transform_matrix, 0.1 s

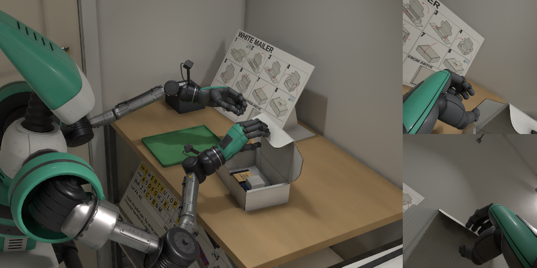R 706 9 984, 97 3 -26, 26 1 97, 35, tips 15 22 124, 21 71 125, 4 73 125, -13 71 121, -27 71 110. L 735 195 987, 36 -89 -26, -93 -38 1, 27, tips 15 -26 124, 21 -68 125, 4 -68 125, -13 -69 121, -28 -71 110. Base. Camera -95 -1323 1834, 37 80 -48, 91 -41 2
right matrix: -0.035 0.257 0.966 0.706 0.999 0.012 0.033 0.009 -0.003 0.966 -0.257 0.984; gripper: 0.035; thumb: 0.015 0.022 0.124; index: 0.021 0.071 0.125; middle: 0.004 0.073 0.125; ring: -0.013 0.071 0.121; little: -0.027 0.071 0.110
left matrix: 0.102 -0.926 0.364 0.735 -0.238 -0.378 -0.895 0.195 0.966 0.005 -0.259 0.987; gripper: 0.027; thumb: 0.015 -0.026 0.124; index: 0.021 -0.068 0.125; middle: 0.004 -0.068 0.125; ring: -0.013 -0.069 0.121; little: -0.028 -0.071 0.110
base: 0.000 0.000 0.000

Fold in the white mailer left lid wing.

right matrix: -0.035 0.306 0.951 0.683 0.999 0.008 0.035 -0.003 0.003 0.952 -0.306 1.002; gripper: 0.033; thumb: 0.015 0.023 0.124; index: 0.021 0.070 0.125; middle: 0.005 0.073 0.123; ring: -0.012 0.071 0.121; little: -0.027 0.072 0.110
